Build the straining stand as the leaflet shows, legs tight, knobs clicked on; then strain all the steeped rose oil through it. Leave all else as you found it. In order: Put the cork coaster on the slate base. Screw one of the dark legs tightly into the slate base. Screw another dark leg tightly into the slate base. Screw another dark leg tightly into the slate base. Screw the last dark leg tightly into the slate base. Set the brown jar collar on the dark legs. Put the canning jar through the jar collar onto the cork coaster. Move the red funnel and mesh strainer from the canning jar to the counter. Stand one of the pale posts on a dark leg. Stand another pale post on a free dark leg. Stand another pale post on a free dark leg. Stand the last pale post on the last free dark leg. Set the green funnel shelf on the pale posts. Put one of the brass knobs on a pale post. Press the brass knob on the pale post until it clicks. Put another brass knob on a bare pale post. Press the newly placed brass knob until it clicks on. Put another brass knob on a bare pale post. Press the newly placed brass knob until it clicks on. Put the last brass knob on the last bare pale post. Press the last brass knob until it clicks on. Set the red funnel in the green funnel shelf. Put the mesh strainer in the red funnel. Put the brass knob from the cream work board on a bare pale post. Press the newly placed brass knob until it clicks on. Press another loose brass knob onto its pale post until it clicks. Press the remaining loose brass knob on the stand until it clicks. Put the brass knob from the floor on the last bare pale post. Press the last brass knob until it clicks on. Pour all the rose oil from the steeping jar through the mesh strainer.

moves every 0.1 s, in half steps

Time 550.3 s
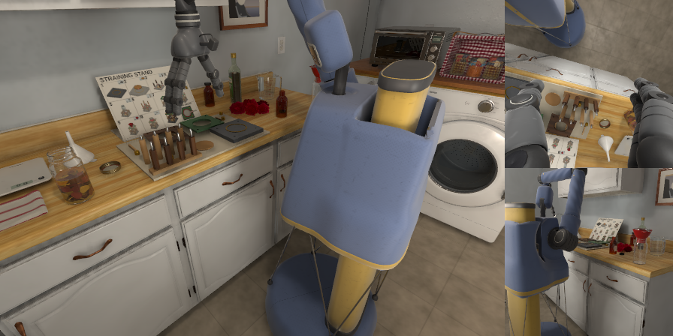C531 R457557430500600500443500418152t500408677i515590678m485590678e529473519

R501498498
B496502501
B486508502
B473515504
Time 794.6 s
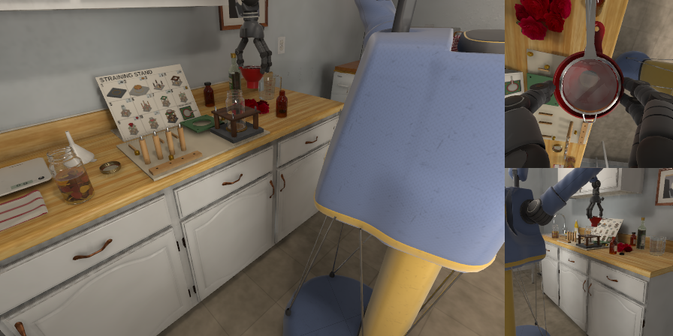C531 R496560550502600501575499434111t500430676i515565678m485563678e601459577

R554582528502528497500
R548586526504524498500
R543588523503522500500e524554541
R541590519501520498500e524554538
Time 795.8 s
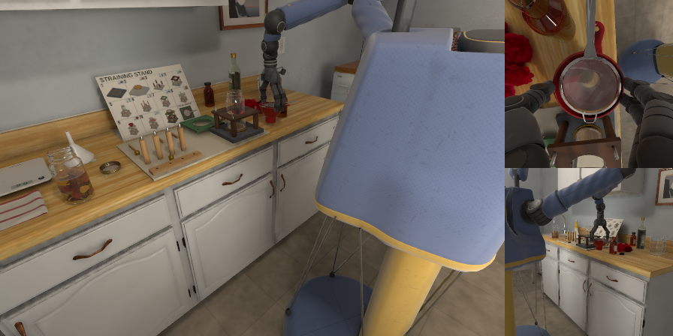C531 R516604562504600502550500413111t500430676i515565678m485563678e611487596

hold
hold
hold
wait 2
R501496498496502499500
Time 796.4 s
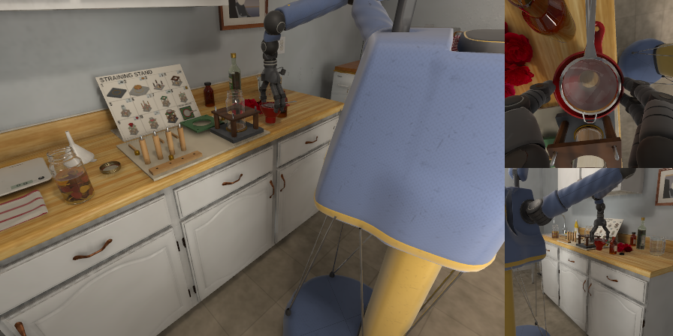C531 R516604562504600502550500413111t500430676i515565678m485563678e611487596

R501498498489506502500
R500502500483508502500
R502504501480508503500
R500504500483506502500
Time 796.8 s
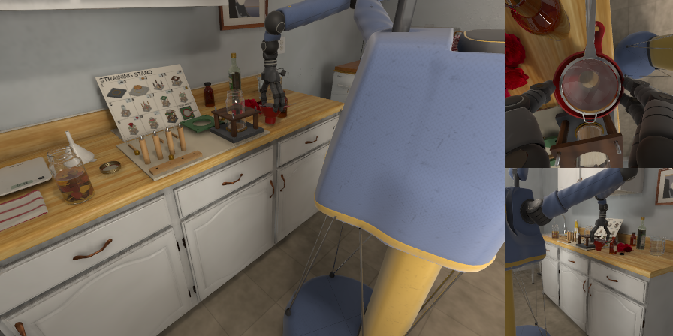C531 R516605563503600491546491411111t500430676i515565678m485563678e616492599

R501504498489504502500
R500506497493502502500
R500508497
R500508497
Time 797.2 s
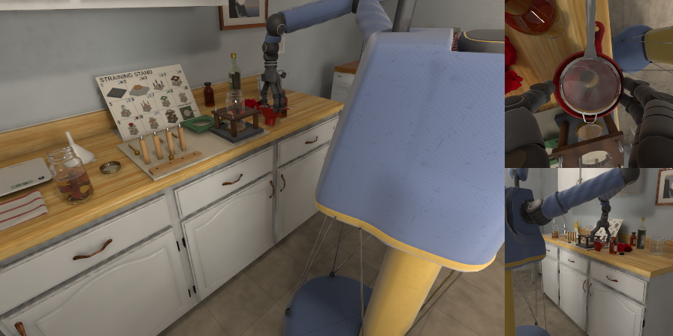C531 R516607563501599485544486411111t500430676i515565678m485563678e619496601

R500508497
R500496497
R502496497
R502496497
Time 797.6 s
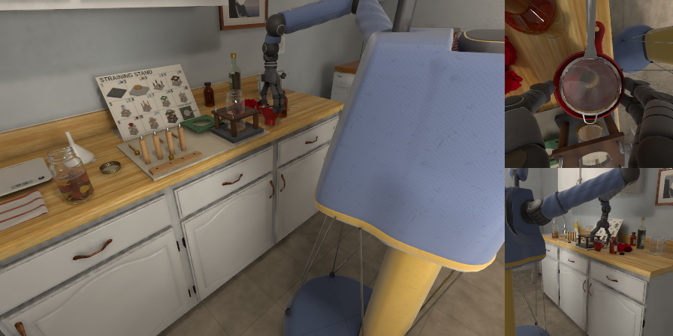C531 R516607563501599485544486411110t500431676i515565678m485563678e619496601

hold
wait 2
Ri500494501m500494501
Rt500504500i500497500m500497500
Rt500499500i500501500m500501500
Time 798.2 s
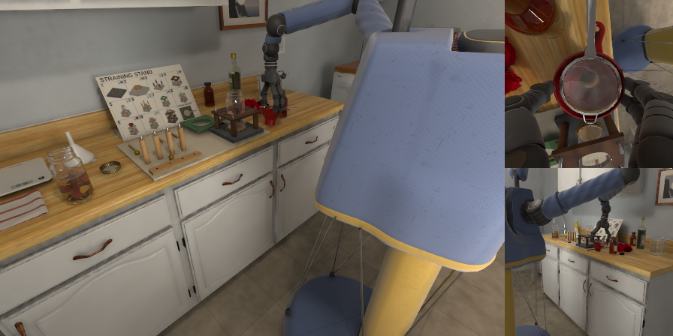C531 R516608563501599485544486411111t500431676i515565678m485564678e619497601

Rt500498500i500501500m500502500
Rt500497500i500503500m500503500
Rt500496500i500504500m500504500
Rt500491500i500510500m500511500
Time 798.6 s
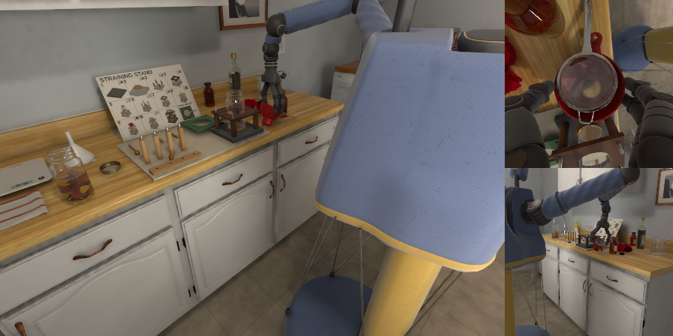C531 R516607563501599485544486411117t500427676i515568678m485566678e619497601

Rt500490500i500512500m500514500
Rt500493500m500511500
Rt500498501
hold
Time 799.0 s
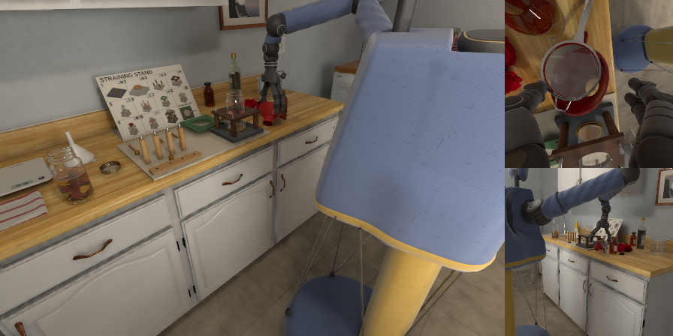C531 R516607563501599485544486411139t500418676i515579678m485579678e619496601

hold
hold
hold
hold
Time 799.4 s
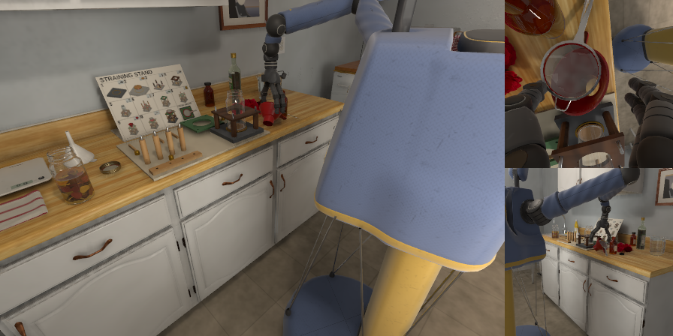C531 R516607563501599485544486411138t500419677i515579678m485579678e619496601

R500482497
R500460497
R501448496
R501448496
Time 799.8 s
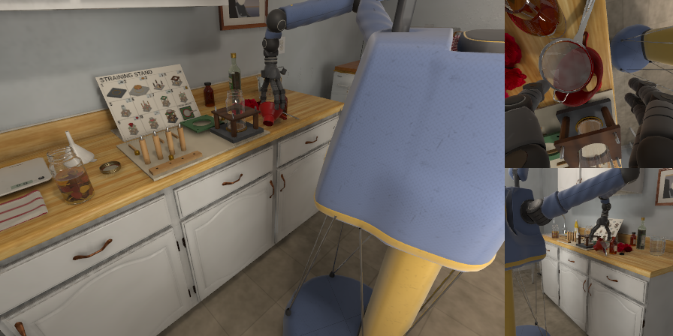C531 R516601563501599485544486411138t500419677i515579678m485579678e620494600

R502464497e504484491
Re501492496
hold
hold
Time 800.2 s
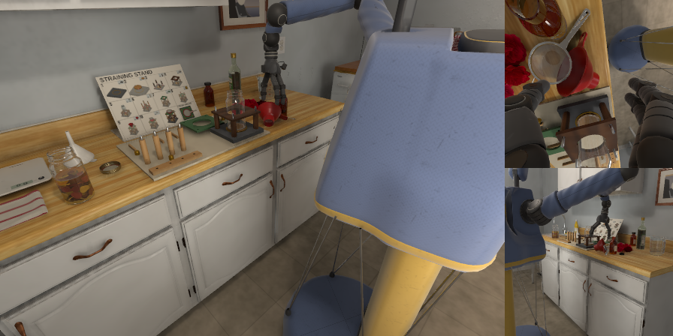C531 R516597563501599485544486411138t500419677i515579678m485579678e621492599

R500480497t500502500i500498500m500498500
R501458496t500511500i500490500m500490500
R494440491501500498500t500512500i500488500m500488500
R484432485503500500500i500488500m500488500e489462482
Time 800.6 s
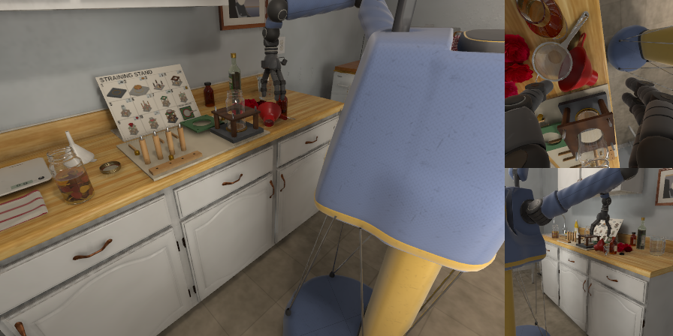C531 R516590562501599486544486411122t500427677i515572678m485572678e621490597

R462422471503500500500t500506500i500488500m500488500e465448474
R443418457506500499500t500504500i500488500m500487500e442438467
R421426443t500505500i500488500m500488500e416440465
R407442435506500499500t500507499i500488500m500488500e405446463
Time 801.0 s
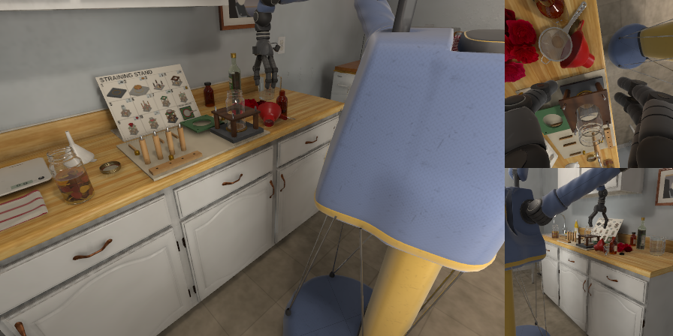C531 R507576556502599488544489411104t500433677i515560678m485559678e610476590

R400460430t500508499i500488500m500488500e395456463
R399472429503500500500t500509500i500488500m500488500e393464462
R399480429502500501500t500509500i500488500m500488500e392472461
R397488427503500502500t500510500i500488500m500488500e391480458
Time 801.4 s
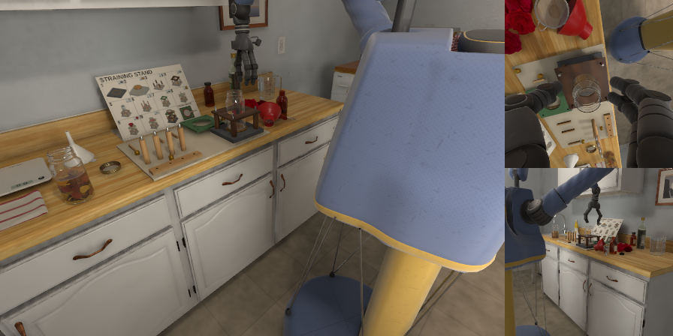C531 R483569540503600491544491411078t500443677i515544678m485544678e586467581

R395494426503500502500t500510500i500488500m500488500e390486457
R395500426t500512500i500488500m500488500e389494454
R397508427503500502500t500512500i500495500m500495500e391500453
R400516427503500502500t500512500i500495500m500495500e392506451
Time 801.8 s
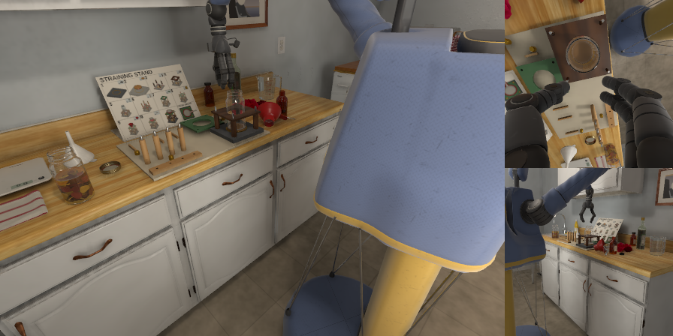C531 R461569525503600493544493410052t500457677i515531678m485531678e562464570

R401524425t500512500e393512449
R404532425503500502500t500501500m500498500
R405542426t500503499i500495499m500495499
R410546427t500501500i500499500m500501500
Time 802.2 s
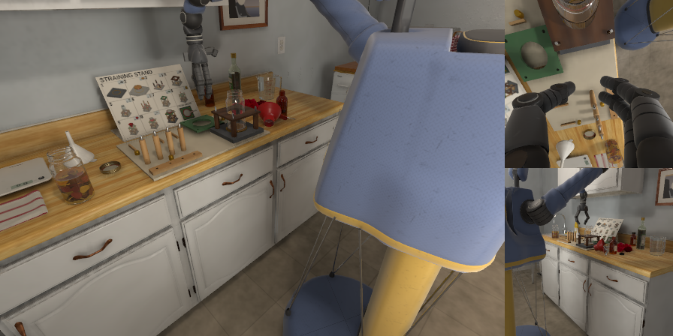C531 R441576509503600495544495410042t500464676i515529678m485528678e539466557

R419550434502500501500t500505499i500498499m500498499e407534450
R429550441503500502500t500502500i500501500m500501500e419532451
R443544449e435532461
R456538459t500503500i500498500m500498500
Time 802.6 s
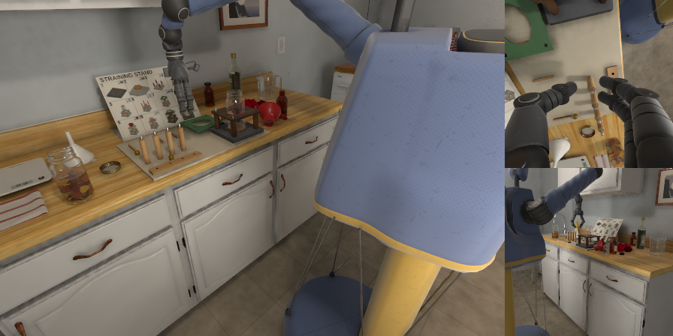C531 R426587497503600497544496410037t500467676i515527677m485528677e522473546

R469528472t500500501i500501500m500501500
R479520482t500503500i500498500m500498500
R488510489t500501501i500502501m500502501
hold
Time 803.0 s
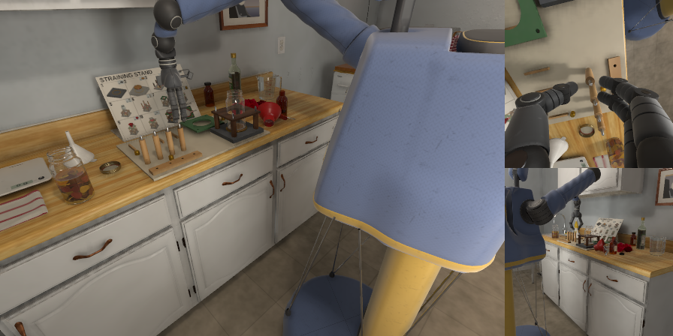C531 R421591493503600497544496410035t500469676i515527678m485527677e517476543

hold
Ri500501500
hold
hold
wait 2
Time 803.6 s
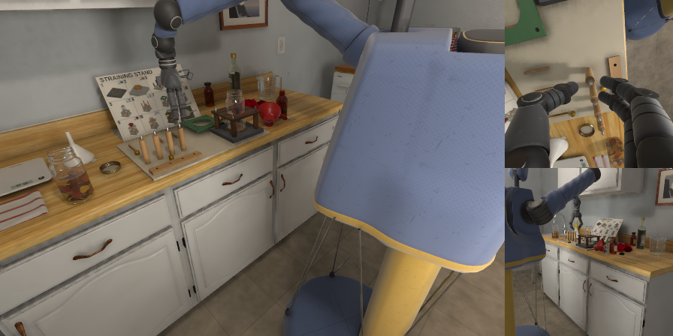C531 R420592492502600497544496410036t500470677i515528678m485528678e517476543

R502520497t500506500i500495500m500495500
R504540495
R504552495t500506500i500495500m500495500
R502548497t500506500i500495500m500495500
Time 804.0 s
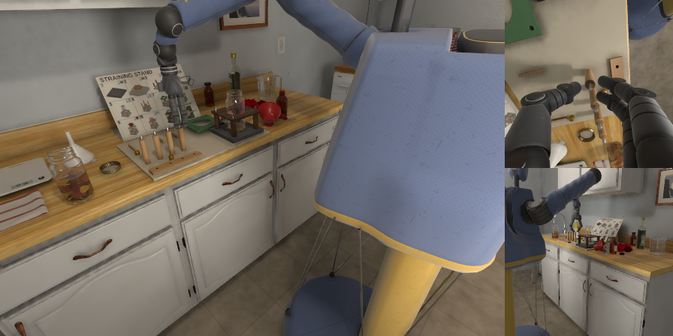C531 R421598492502600496544496410026t500475677i515524678m485524678e515481545

R502540497t500506500i500495500m500495500e486522502
R500528497t500506500i500495500m500495500e488514499
R501512496t500506500i500495500m500495500e491510498
Rt500506500i500495500m500495500e494510501
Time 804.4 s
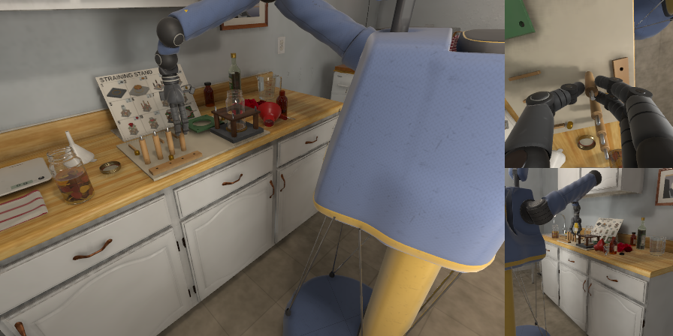C531 R421605492502600497544496410014t500482677i515519678m485519678e513483545

Rt500503500i500495500m500494500
Rt500504498i500497499m500497499
Rt500512494i500492496m500492496
Rt500519491i500487494m500487494
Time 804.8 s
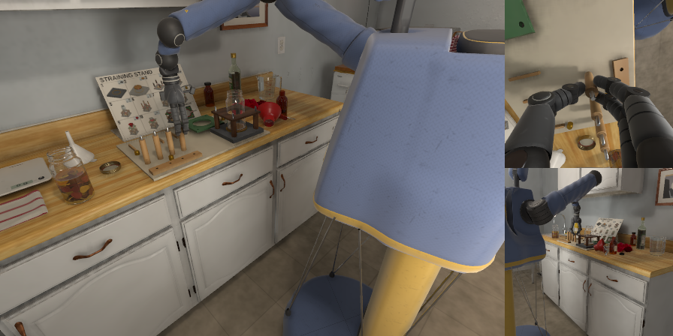C531 R421605492502600497544496410010t500484677i515517678m485517678e513484545

R500494497t500520491i500486494m500485494
R500478497
R503460500m500485494
R507446510502496501500
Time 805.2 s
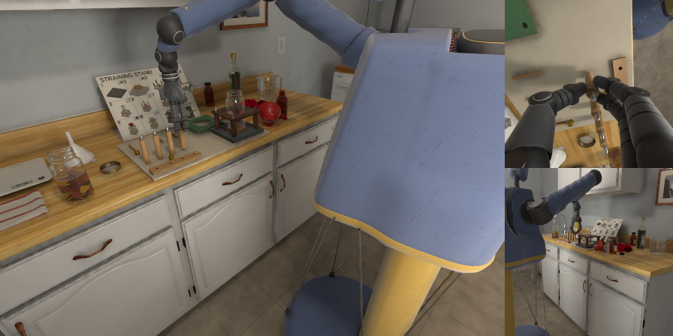C531 R421602492502600497544496410008t500486676i515516678m485517678e514482545

R514440528502492501500t500518492
R525432554503488502500
R536428575506488505500e564450525
R547430591508486506500e574448531
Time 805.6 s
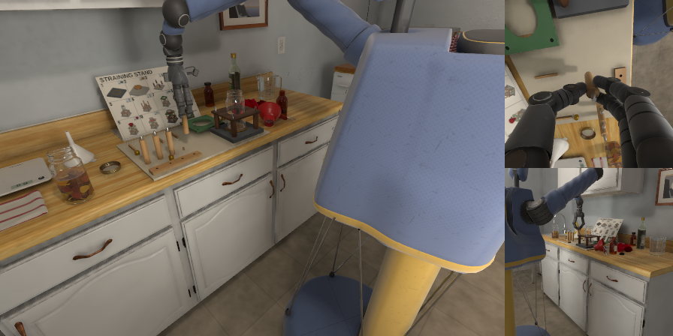C531 R425588503500600499551499414008t500486676i515516678m485517678e525473549

R552436594508486506500e579454535
R552440597509488504500
R554444598509488504500
R561450596508488503500
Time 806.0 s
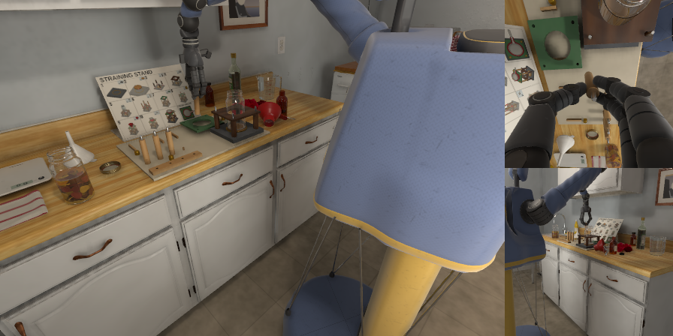C531 R436576524495600504559506419008t500486676i515516678m485517678e543464557

R569456595506488502500e588476539
R581464589502488497500e588480536
R589470582499486494500e587488538
R588482569494486491500e578498536
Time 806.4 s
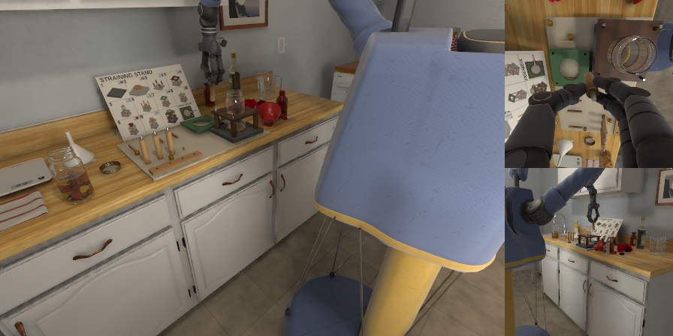C531 R452569544495600505566507425008t500486676i515516678m485517678e563459566

R588490556491488488500
R577496541491490488500
R564500528491492488500
R548502516493494490500
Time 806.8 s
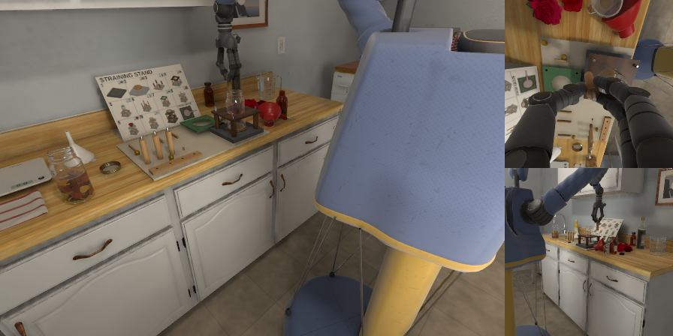C531 R468568554501600498572498430008t500486676i515516678m485517678e576460572

R534502508495496494500
R518500503498498496500
R507498500
hold
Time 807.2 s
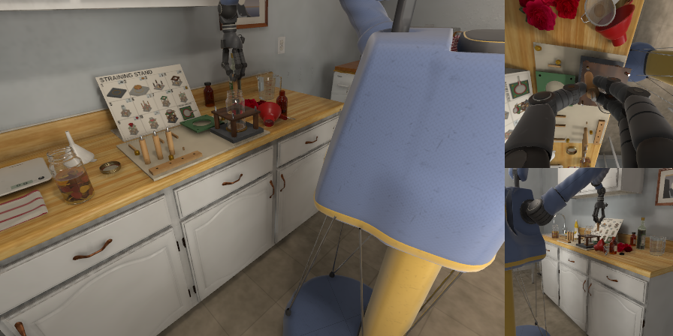C531 R473568556505600496573494432008t500486676i515516678m485517678e579461574

hold
hold
hold
hold
R502500497
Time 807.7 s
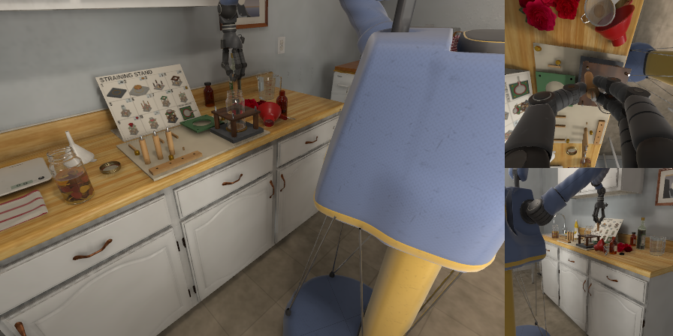C531 R473568556505600496573494432008t500486676i515516678m485517678e578461574

R503502500
R503506502498500499500
R505506504
R505506504e499502502
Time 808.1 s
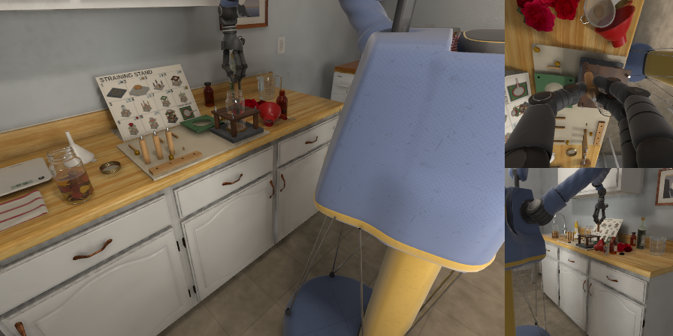C531 R474570557505600495573493432008t500486676i515516678m485517678e578462574

R505506504
R504506501
R504508501
R504508501
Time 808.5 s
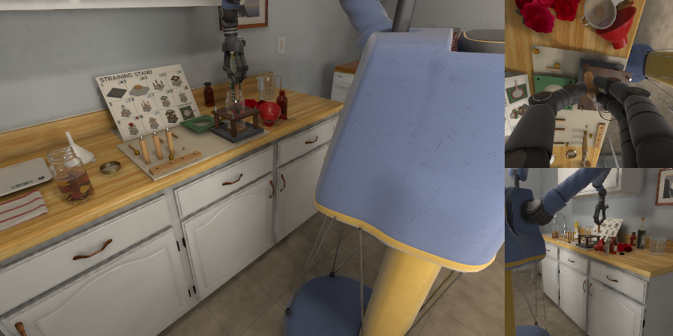C531 R475572558505600495573493432008t500486676i515516678m485517678e579462575

R503508500
R500508497
R500508497
R501508496
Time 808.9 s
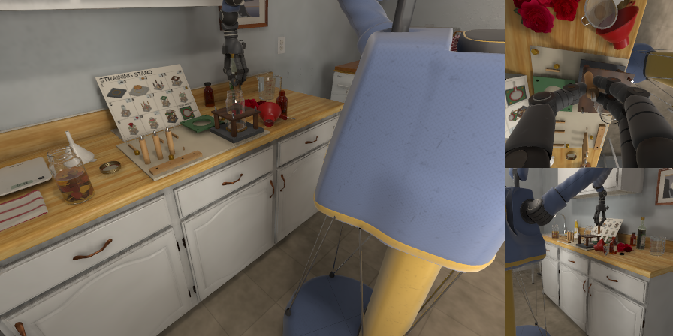C531 R475575559506600495573493432008t500486676i515516678m485517678e579463576

R501508496
R501508496
R501510496
R501510496
